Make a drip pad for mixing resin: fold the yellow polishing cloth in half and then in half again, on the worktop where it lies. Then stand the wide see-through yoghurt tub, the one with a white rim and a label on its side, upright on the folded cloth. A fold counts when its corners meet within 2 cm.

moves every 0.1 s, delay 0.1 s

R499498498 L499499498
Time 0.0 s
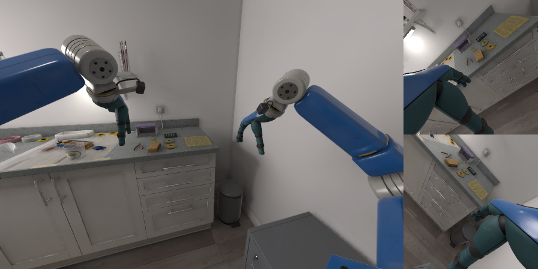C518 R542550368500600500463500593096t515488623i521606624m504606625e608551311 L437538357500600500538500407096t515512623i521394624m504394625e398526275 E478518

E510508
E536529
R500499499 E569555
E596577
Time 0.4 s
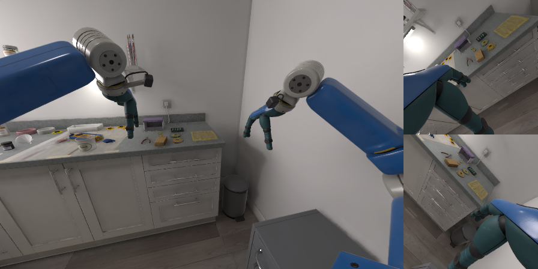C522 R552548364500600500470500595096t515488623i521606624m504606625e614550302 L447537361500600500530500405096t515512623i521394624m504394625e402525283 E483522

E607585
E596577
L499498499 E567554
hold
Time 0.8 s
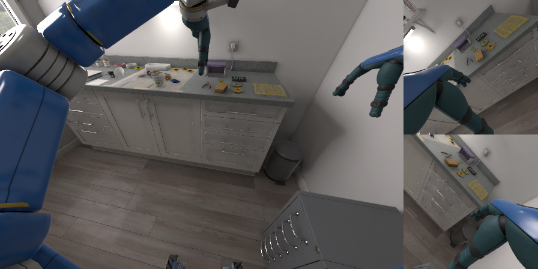C541 R602542331500600500512500599096t515488623i521606624m504606625e633544249 L505530372500600500488500401096t515512623i521394624m504394625e432519319 E507541

hold
hold
hold
hold
hold
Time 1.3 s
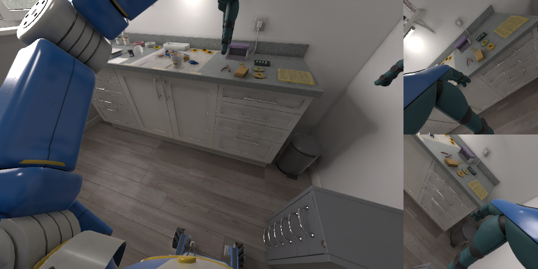C545 R610541322500600500520500598096t515488623i521606624m504606625e634542239 L517529371500600500480500402096t515512623i521394624m504394625e440518325 E512545

hold
R498496499 L499496499
R498490499e500492501 L499491499e501492500
R499482499e500484500 L499483499e500484501
R499476499e500478501 L498476498e500478501
R498472499e500477503 L498472498e502476500
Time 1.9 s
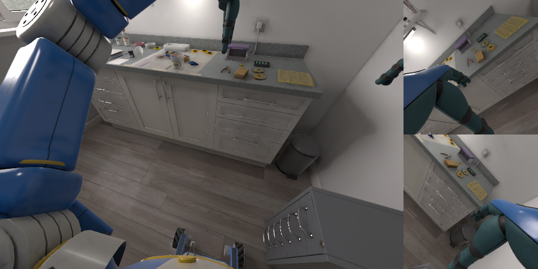C545 R610541322500600500520500598096t515488623i521606624m504606625e634542239 L517529371500600500480500402096t515512623i521394624m504394625e440517325 E512545

R498471499e499477504 L498471499e503476499
R499474499e500479503 L499475499e502478500
R499477499e500480501 L499478499e501479500
R499479499e500480500 L499478500e501480500
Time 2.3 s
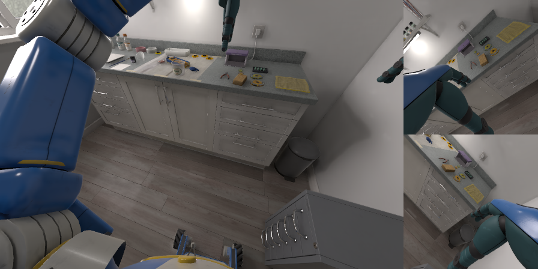C545 R610539322500600500520500598096t515488623i521606624m504606625e634542240 L517527371500600500480500402096t515512623i521394624m504394625e440517325 E512545

R499479499e500480500 L498479499e501481501
R499478499e500480501 L498479499e500481501
R499477499e500479501 L498478499e500479500
R498479499e500480500 L498479499e500480500
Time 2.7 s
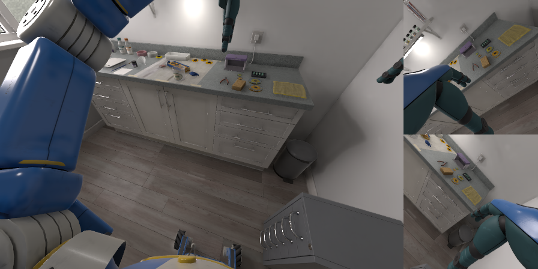C545 R610540322500600500520500598096t515488623i521606624m504606625e634542240 L517528371500600500480500402096t515512623i521394624m504394625e440517325 E512545

R498484499e501483498 L499484499e499483501
R499491499e501489498 L499491499e500491502
R499496499 Le500497501
hold
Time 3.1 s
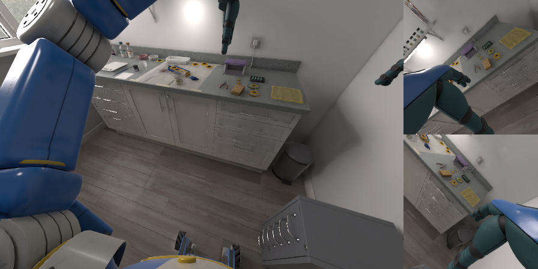C545 R610541323500600500520500598096t515488623i521606624m504606625e634542239 L517529371500600500480500402096t515512623i521394624m504394625e440518325 E512545

hold
hold
hold
B503500499
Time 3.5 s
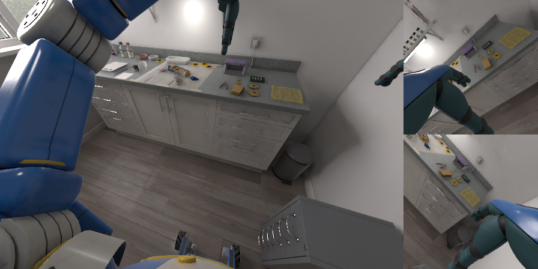C545 R610541322500600500520500598096t515488623i521606624m504606625e634542238 L517529371500600500480500402096t515512623i521394624m504394625e439518325 E512545

B509500497
B517500495
B526500493
B534499491
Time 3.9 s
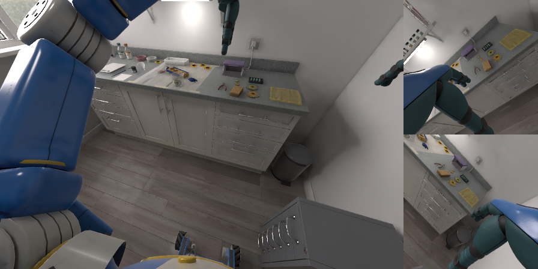C545 R610541323500600500520500598096t515488623i521606624m504606625e634542239 L517529372500600500480500402096t515512623i521394624m504394625e439518325 E512545

B541499489
B548499487
B554499485
B559498483
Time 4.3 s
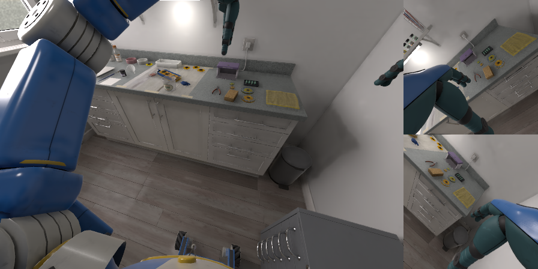C545 R610541323500600500520500598096t515488623i521606624m504606625e633542237 L517529372500600500480500402096t515512623i521394624m504394625e439518322 E512545

B563498482
B566498482
B568498481
B570498481
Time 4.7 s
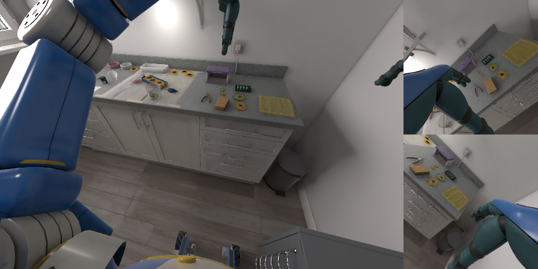C545 R610541323500600500520500598096t515488623i521606624m504606625e633542236 L517529371500600500480500402096t515512623i521394624m504394625e438518321 E512545

B571499481
B570499480
B569498480
B565498482
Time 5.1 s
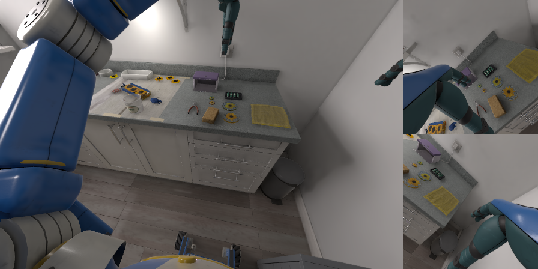C545 R610541322500600500520500598096t515488623i521606624m504606625e633542236 L517529371500600500480500402096t515512623i521394624m504394625e438518321 E512545

B562498483
B558498484
B553499485
B545499487
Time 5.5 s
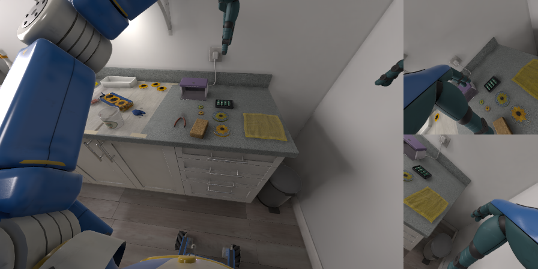C545 R610541322500600500520500598096t515488623i521606624m504606625e633542236 L517529371500600500480500402096t515512623i521394624m504394625e438518321 E512545

B539499489
B532499491
B524500493
B516500496
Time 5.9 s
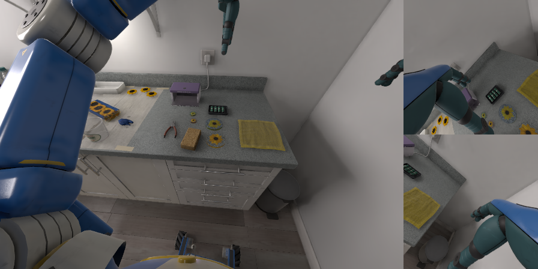C545 R610541322500600500520501598096t515488623i521606624m504606625e633542237 L517529371500600500480500402096t515512623i521394624m504394625e439518323 E512545

B508500498
hold
hold
hold
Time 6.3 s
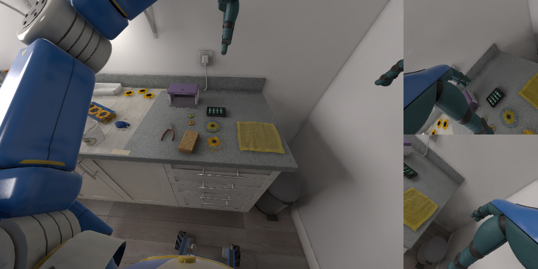C545 R610541322500600500520500598096t515488623i521606624m504606625e634542238 L517529371500600500480500402096t515512623i521394624m504394625e439518325 E512545

hold
hold
R495507508500498500500t500508501i500493501m500492500 L504509502500501500500t500492501i500507501m500508500
R491515516500497500500t500512501i500488501m500488500 L508518503t500489501i500512501m500512500
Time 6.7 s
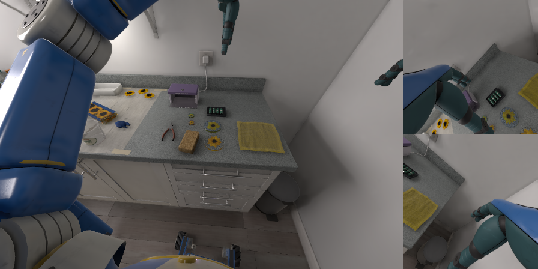C545 R610541323500600500520500598096t515488623i521605624m504606625e634542238 L517529371500600500480500402096t515512623i521394624m504394625e439518325 E512545

R488523525499495500500t500512501i500486501m500488500 L514529505500502500500t500488501i500514501m500512500
R485529533499494500500t500512500i500489500m500488500 L517537508499503500500t500488500i500511500m500512500
R483534537500493500500t500512500i500489500m500488500 L520543509499504500500t500488500i500511500m500512500
R482535538500493500500t500513500i500489500m500488500 L521544509499504500500t500487500i500511500m500512500
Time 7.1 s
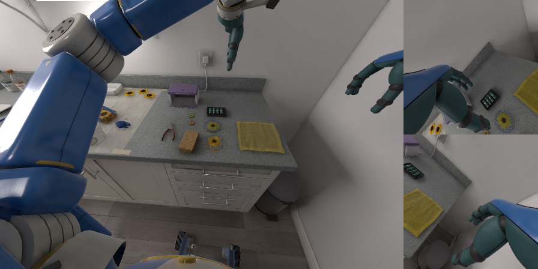C545 R604553335500600498512502599072t515503624i521589626m504591625e633548248 L524543374499600499476499403072t515497624i521411626m504409625e442524328 E512545

R482535537500492499500t500512500i500489500m500488500 L522544507500504500500t500488500i500511500m500512500e513521507
R482534537500492499500t500505500i500498500m500499500 L521543507500503500500t500495500i500502500m500501500e515521506
R483535536500492500500t501517498i500490499m500495499 L520544508500504500500t501483498i500510499m500505499e515522505
R483536536500492500500t500499500i500499500m500499500 L520545508499504499500t500497500i500503500m500503500e517523505
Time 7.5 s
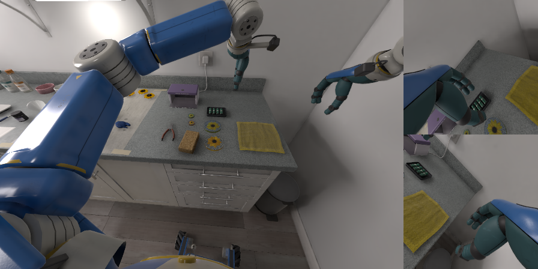C545 R597569351500600497501503600050t515515624i521580626m504581625e630557260 L534563378499600498471498404050t515485624i521420626m504419625e447533331 E512545

R483537536500492500500t501513498i500488498m500492499 L520545508499503499500t500490499i500510499m500507499
R483537535500493500500t499495500i500501500m500498500 L519545507500503500500t499505500i500498500m500502500
R484539533500494500500t500497500 L518546506500503500500t499504500i500498500
R485539531501495500500 L517545506500503499500
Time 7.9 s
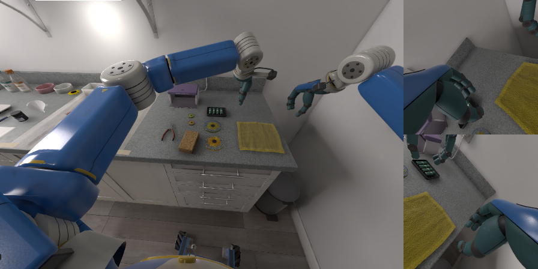C545 R591585367500600496490504599037t515522624i521572625m504576625e623566271 L542583382498600497466497406038t515479624i521427625m504424625e454543332 E512545

R485539529501495500500 L516544506
R487538527500495500500 L514541505500502500500e518520498
R489531522500496499500 L511533504500502500500
R492522516501497499500 L507523503
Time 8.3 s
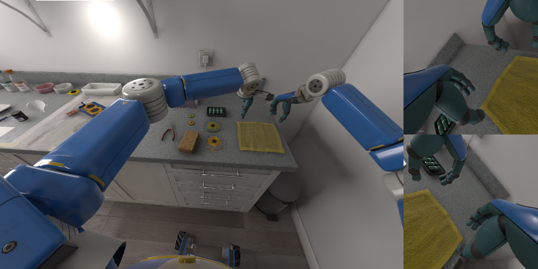C545 R585602379500600496482504598044t515518624i521576625m504577625e615573280 L549602384498600496463496407043t515482624i521424625m504424625e462553332 E512545

R494510508501498500500 L503512500
R497502501
hold
L499498499500501500500
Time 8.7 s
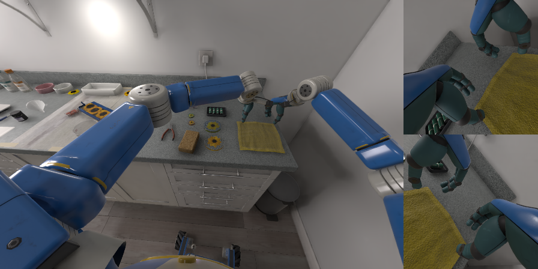C545 R583607382501600496480504598044t515518624i521576625m504577625e612576283 L551607385499600497462496407043t515482624i521424625m504424625e464556331 E512545

hold
hold
L498498499
hold
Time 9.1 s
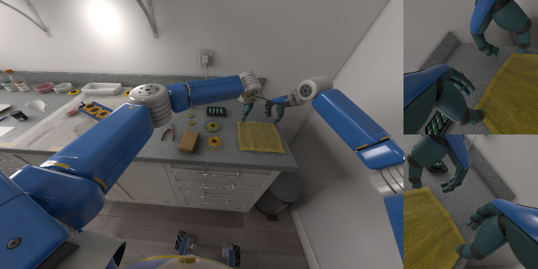C545 R584607382501600497480503598044t515518624i521576625m504577625e612576283 L551607385498600496462496408043t515482624i521424625m504424625e464556331 E512545

R498497498
R498496498
hold
R499497499
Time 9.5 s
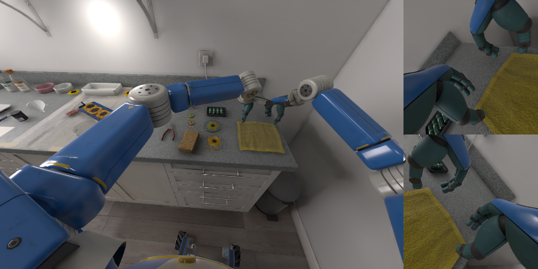C545 R583607382501600497480503598044t515518624i521576625m504577625e612576283 L551607385498600496462496408043t515482624i521424625m504424625e464556331 E512545

hold
hold
R499505499 L498505498
R499513498 L497512498
R499518498 L497516498
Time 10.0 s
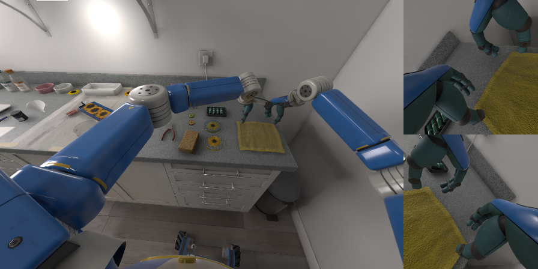C545 R583608382501600497480503598044t515518624i521576625m504577625e612576283 L551609385498600496462496408043t515482624i521424625m504424625e464557331 E512545

R498517499 L498515498
R499513499 L499513498
R499509499 L499509499
R499504499
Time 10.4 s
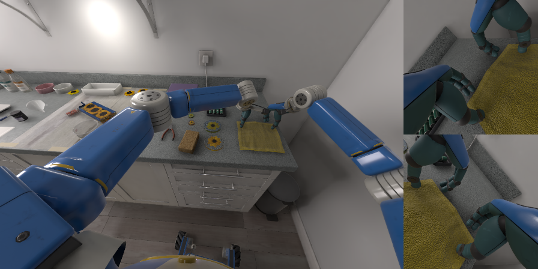C545 R584615382500600497480503598044t515518624i521576625m504577625e612580281 L551615384498600496462496408043t515482624i521424625m504424625e464561331 E512545

R498500499 L498500499
hold
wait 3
Rt500499501 L498498499t501501501
hold
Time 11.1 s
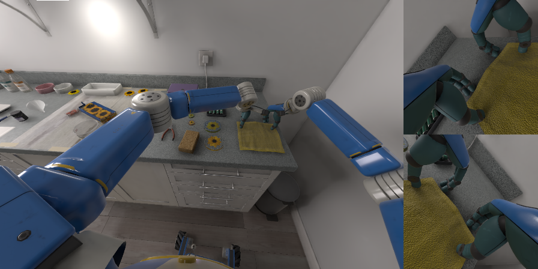C545 R583616382501600497480503598044t515518624i521576625m504577625e611580282 L551616385498600496462496408043t515482624i521424625m504424625e464561331 E512545

L498498499
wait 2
R499500499t500506500i500495500m500496500 Lt500494500i500505500m500504501
L499500499
R499500499m500496500 Lm500505500
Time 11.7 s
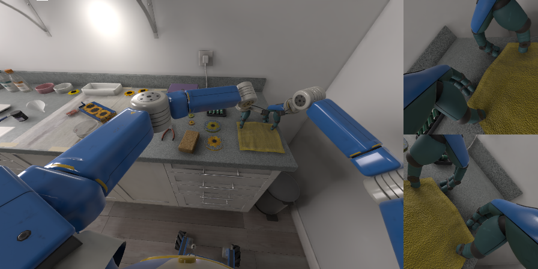C545 R583616382501600497480503598043t515518625i521575625m504576625e611580282 L550616385498600496462496408043t516482625i521425625m504424625e463561331 E512545

Rt500506499i500496500m500496500 Lt499494499i500505500m500506499
Rt500506499i500496500m500496500 Lt499494499i500505500m500506499
Ri500496500m500496500 Li500505500m500505500
Rt500504500i500496500m500496500 Lt500496500i500505500m500504500
